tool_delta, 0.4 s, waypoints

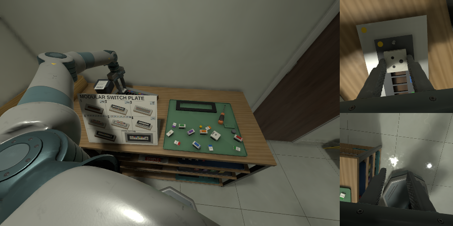R 602 425 10, 0 100 1, -12 1 -99, 44. L -375 590 737, 0 100 0, 33 0 94, 45. Base. Head 27 50. Camera 666, 0 77 64, 100 0 0

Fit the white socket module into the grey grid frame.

R500499500500500500500 L501500508500500500490
